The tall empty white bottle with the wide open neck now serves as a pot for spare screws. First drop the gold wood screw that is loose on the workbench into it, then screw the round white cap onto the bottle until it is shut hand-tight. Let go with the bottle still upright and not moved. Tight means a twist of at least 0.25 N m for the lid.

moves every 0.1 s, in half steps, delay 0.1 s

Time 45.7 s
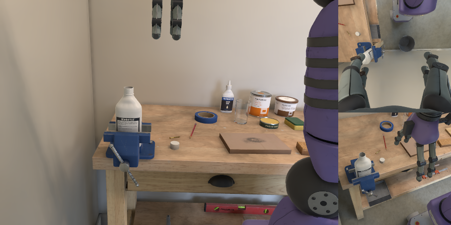C520 R502506393500600500502500400126t518426647i518574647m482574647r482426647e570481362

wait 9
R501500502500502500500
R502506514500508500500t500506500i500494500m500494500r500506500
R503514528500518500500t500512500i500489500m500489500r500511500
R505524542500528500500t500511500i500489500m500489500r500511500
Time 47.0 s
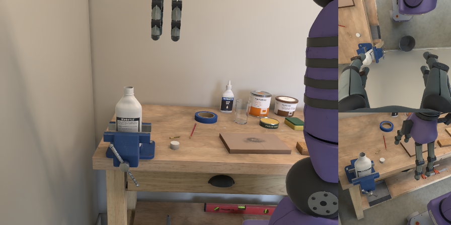C520 R503507395500600500497500400124t518430647i518570647m482570647r482430647e570481362

R505530550500534500500t500509499i500490499m500490499r500510499
R504534555500536500500t500506500i500489500m500489500r500511500
R506536552501536502500t500505500i500489500m500489500r500511500
R507536550501538502500t500505500i500488500m500488500r500512500
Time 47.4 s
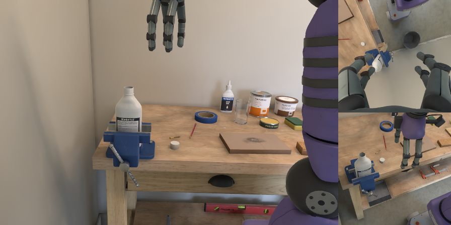C520 R504514406500600500471500404097t518442647i518555647m482555647r482445647e569481364

R507536552500538500500t500507500i500489498m500489498r500511498
R504540553500536500500t500508500i500489493m500489493r500511493
R503540551500536500500t500508500i500488487m500488487r500512487
R506538548500536500500t500509497i500488486m500488486r500512486
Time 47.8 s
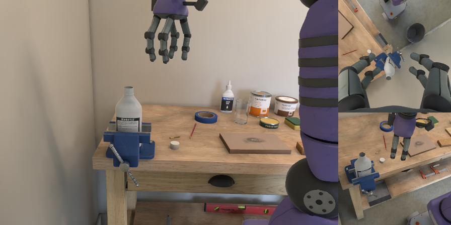C520 R505523418499600499445499416073t518451647i518540642m482540642r482460642e567481366

R506542548500538500500t500509494i500489491m500489491r500511491
R504542547500538500500t500509490i500490496m500490496r500510496
R504542547501536502500t500511487i500497499m500497499r500503499
R504544547501536502500t500511490i500496499m500496499r500504499
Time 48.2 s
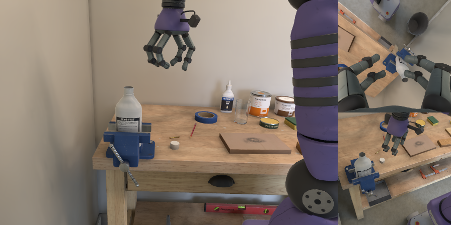C520 R506532428499600499423499436047t518463638i518526631m482526631r482474631e564482369

R506544546500538500500t500508495i500498500m500498500r500502500
R506544546500536500500t500507498i500498500m500498500r500502500
R504542547500536500500t500499502i500493498m500493498r500507498
R505544544500536500500t500502500i500499500m500499500r500501500
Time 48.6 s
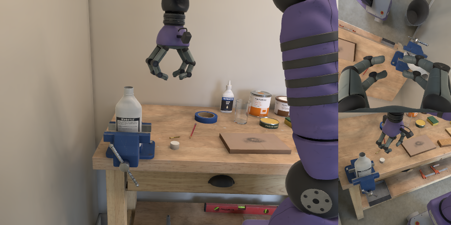C520 R507542439499600499408498460034t518474631i518524631m482524631r482476631e560484373

R504546545500536500500t500502499i500501500m500501500r500499500
R504544545500538500500
R505546544500538500500
R505546544500536500500
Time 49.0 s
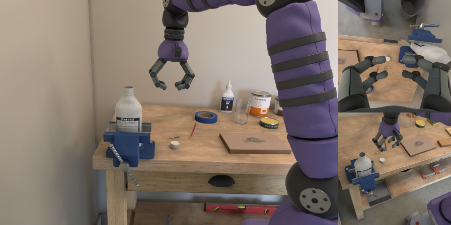C520 R508552449499600499401499489032t518476630i518524630m482524630r482477630e555486379

R503546543501536502500
R505546544501536502500
R505546544500536500500
R503546543500538500500
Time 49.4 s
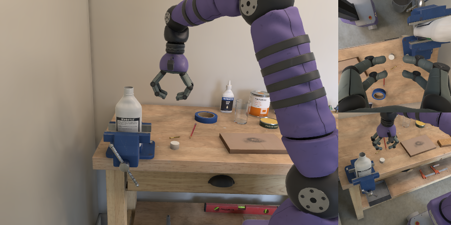C520 R509563459498600499401498517032t518476630i518524630m482524630r482476630e550490385

R503546543498538501500
R507546542498536501500
R505548542500536500500
R503548543500536500500
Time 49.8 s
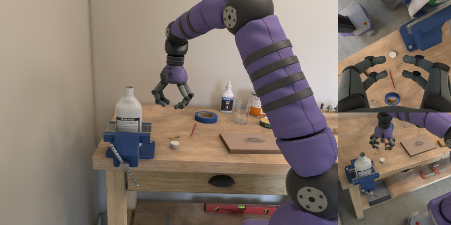C520 R510574468498600498410499544032t518476630i518524630m482524630r482476630e544495393

R505548542500536500500
R505546542500536500500
R504546540500538500500
R502548541500538500500
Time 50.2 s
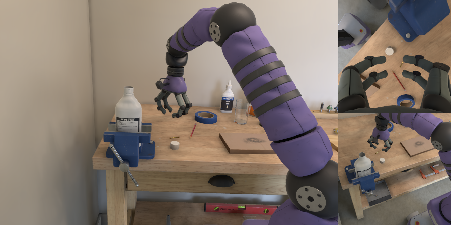C520 R511584478498600498427499568032t518476630i518524630m482524630r482476630e539502401

R502548541500536500500
R505548542500536500500
R505548542498534501500
R502546539500522500500
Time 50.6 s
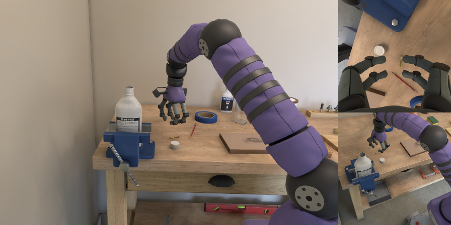C520 R512595487497600498449500586032t518476630i518524630m482524630r482476630e534510409

R503540534501510502500
R502526522501504502500
R502514514
R499506504
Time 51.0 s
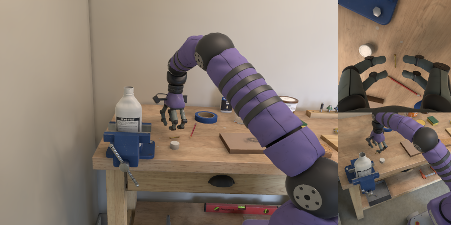C520 R512603494497600498456500590032t518476630i518524630m482524630r482476630e533518416

R501502502
hold
hold
hold
R497522497500498500500t500505500i500495500m500495500r500505500
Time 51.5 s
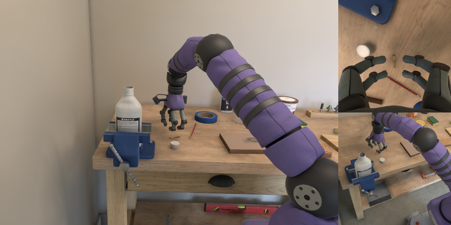C520 R512604494497600498456500590032t518476630i518524630m482524630r482476630e533519417

R497542495
R497548497499498498500
R498540499t500502500i500496500m500496500r500504500
R498532499t500502500
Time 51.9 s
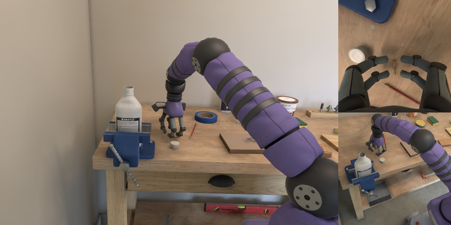C520 R512612493497600498455500589022t518481630i518519630m482519630r482481630e532521418

R499522498t500499500i500499500m500499500r500501500
Rt500501499i500495498m500495498r500505498
R500502500t500499500i500499500m500499500r500501500
Rt500502499i500497499m500497499r500503499
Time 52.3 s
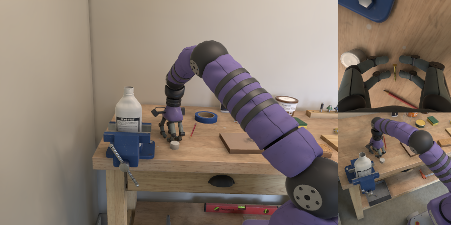C520 R511616493497600498455500589018t518482630i518515629m482515629r482485629e531523419

Rt500505499i500494498m500494498r500506498
Rt500506498i500493497m500493497r500507497
Rt500505499i500494498m500494498r500506498
Rt500504499i500495499m500495499r500505499
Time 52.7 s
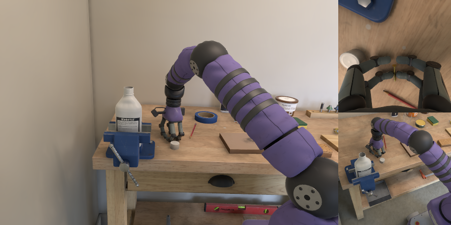C520 R511616493497600498455500589007t518487628i518510627m482510627r482490627e531523419

Rt500502502i500500503m500500503r500500503
Rt500502502i500499503m500504503r500496503
Rt500503502i500498503
Rt500504501i500496501
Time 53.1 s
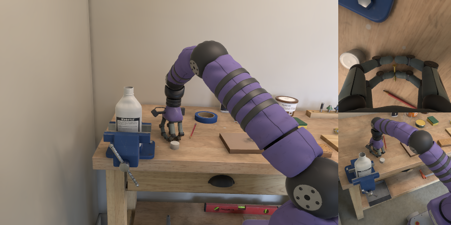C520 R511616493497600498455500589002t518490630i518508630m482510629r482490629e531523419

Rt500505500m500502501r500498501
R500498500t500500499i500499499m500499500r500501500
R500492500t500502498i500495497m500495499r500505499
R500484500t500504497i500492495m500492497r500508497
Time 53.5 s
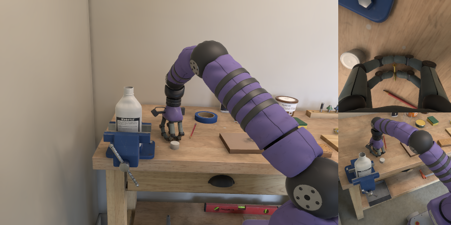C520 R511616493497600498455500589000t518492631i518506631m482511630r482489630e531523419

R502480499t500505497i500492495m500492496r500508496
R500476500t500505497i500492495m500495497r500505497
R500466500t500505497i500492496
R500456500m500496498r500504498
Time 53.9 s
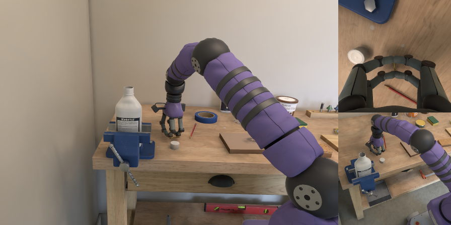C520 R511611493497600498455500589000t518493630i518504630m482506628r482494628e532522418

R500452500
R502456501t500502499i500497499m500501501r500499501
R502474501t500501499i500498499
hold
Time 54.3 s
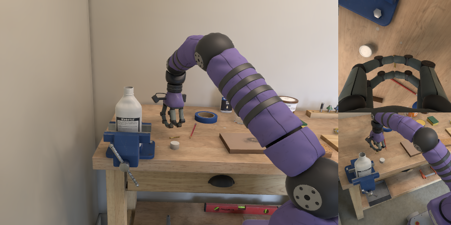C520 R512601493497600498455500589000t518493630i518505630m482507629r482493629e533518416

R500500500
Ri500498498r500501500
R500502500
R500516500t500499499i500502499m500502500r500498500
R502532499t500493500i500508500m500506501r500494501
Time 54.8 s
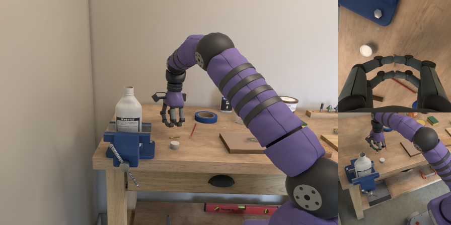C520 R512602493497600498455500589000t518492630i518505630m482507629r482493629e533518416

R502544499500498500500t500490501i500512500m500509501r500491501e488514503
R500550500t500492501i500511501r500492501
R498544499i500506501
R500534500
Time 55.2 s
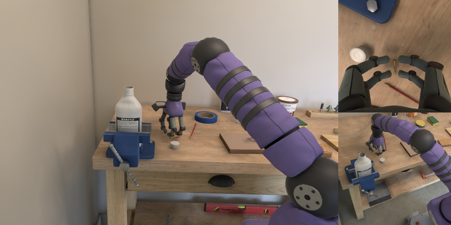C520 R512612493497600498454500589018t518483631i518516630m482516630r482484630e531521418

R500524500
R499516498t500501500
hold
hold
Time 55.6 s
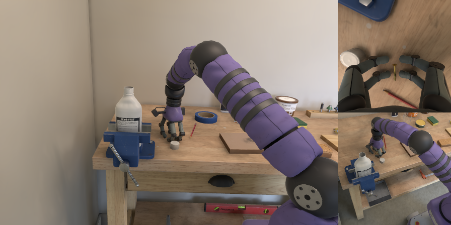C520 R512616493497600498454500589019t518483631i518517631m482517630r482483630e531523419

R500504500m500500501
hold
Rt500503500i500497500m500498501r500502501
Rt500505500i500495500m500496501r500504501
Ri500495500m500496501
Rt500504500i500495500m500496501r500504501
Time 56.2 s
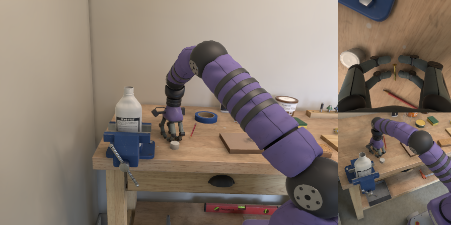C520 R512616493498600499454500589011t518487631i518514631m482514630r482486630e531523419

Rt500503500i500495500m500496501r500504501
Rt500503500i500495500m500496501r500504501
Rt500503500i500495500m500495501r500505501
Rt500504500i500495500m500495500r500505500
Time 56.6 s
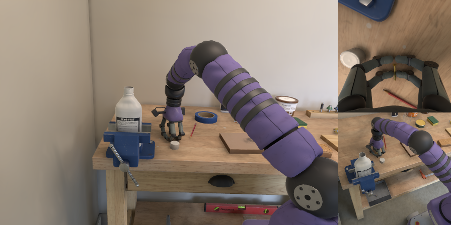C520 R512616493498600499454500589002t518491631i518508631m482510630r482490630e531523419

R500502500t500504500m500495500r500505500
R500496500t500500499i500499499m500499499r500501499
R500486500t500500498i500497497m500497498r500503498
R500478500
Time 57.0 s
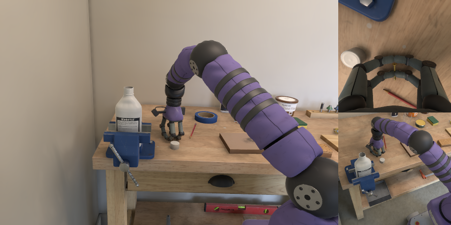C520 R512615493498600498454500589000t518492631i518506631m482507631r482493631e531523419

R500474500t500501499
R500466500
R502456499
R502452499
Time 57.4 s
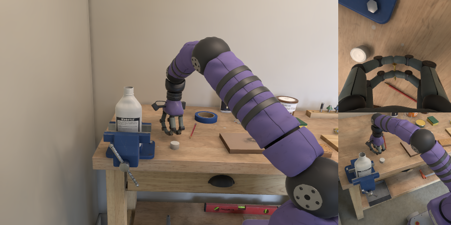C520 R512608493497600498454500589000t518492630i518505630m482507630r482493630e532521418

R500456500
R500474500
hold
hold
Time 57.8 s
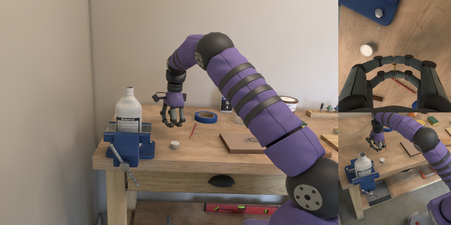C520 R512601493497600498454500589000t518492630i518505630m482507630r482493630e533518416

hold
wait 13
R499496498501500502500
R493480489496498507500
R484460477489498513500
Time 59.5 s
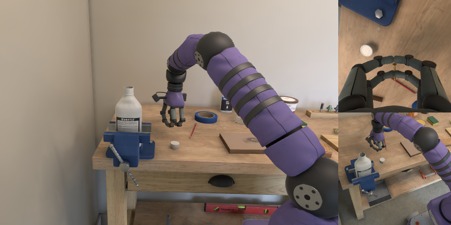C520 R511599492495600497453500589000t518492630i518505630m482507630r482493630e534517416

R475440467484496517500
R469426461481492522500
R466420457479492524500
R467420455479494524500
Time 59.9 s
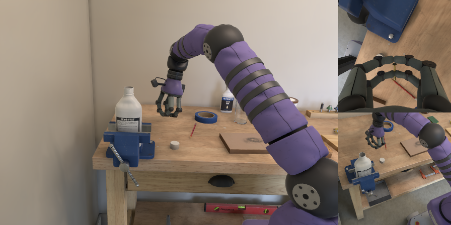C520 R505586485482597485450504586000t518492630i518505630m482507630r482493630e538513415

R465420455480494526500
R465420455480492526500
R465424455480492526500
R465424453480494526500
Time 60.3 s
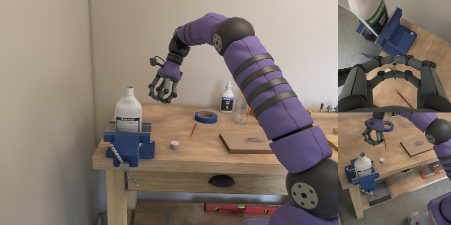C520 R497568474465589470444506583000t518492630i518505630m482507630r482493630e544509414

R464424451480494526500
R462426452480494528500
R461428452482494527500
R460430451482494527500
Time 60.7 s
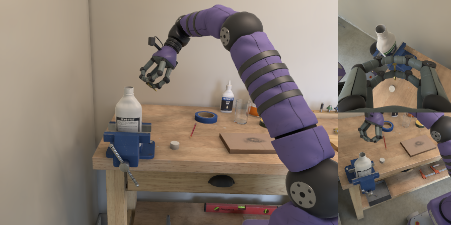C520 R488551463450575456439506579000t518492630i518505630m482507630r482493630e547506413

R459430447482494527500
R459436445482494527500e501486481
R453444438482496527500
R450460435482496525500
